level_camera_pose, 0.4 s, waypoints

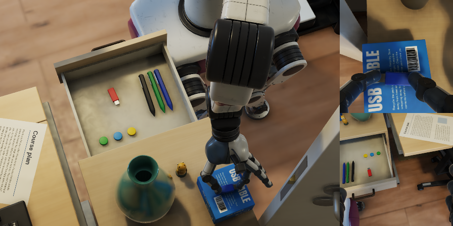R -320 1066 876, 11 64 -76, -98 -4 -18, 126, tips 0 -75 145, 23 74 147, 0 74 147, -23 74 147. L 154 1263 369, 10 84 -53, -98 -1 -21, 34, tips 0 24 145, 23 -90 139, 0 -28 147, -23 -90 139. Camera 1443, 1 92 40, 100 -2 0
R420766469511564424402496482126t500500500i500500500m500500500r500500500 L539816342510584447402499479034t500500500i500500500m500500500r500500500

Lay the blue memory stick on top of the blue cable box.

L539816342510584447402499479019t500496499m500506499
